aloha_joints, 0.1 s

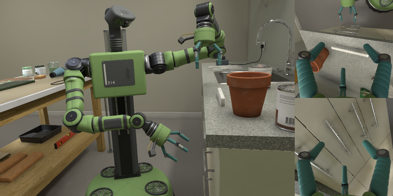R joints 46 4 -78 88 -145 39 102, 444 238 73, 30 77 -56, -20 -52 -83, 101. L joints 131 77 -90 111 -71 105 -42, 399 341 410, 30 -11 -95, -94 -18 -28, 102. Torso joints 516. Camera 1290 -9 515, -96 12 -23, 14 99 -6
[2.282, 1.346, -1.574, 1.944, -1.243, 1.826, -0.727, 1.00, 0.806, 0.069, -1.356, 1.530, -2.524, 0.687, 1.788, 0.99, 0.516]

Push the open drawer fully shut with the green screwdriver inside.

[2.282, 1.345, -1.574, 1.944, -1.243, 1.827, -0.727, 1.00, 0.796, 0.175, -1.349, 1.686, -2.534, 0.734, 1.823, 1.00, 0.515]
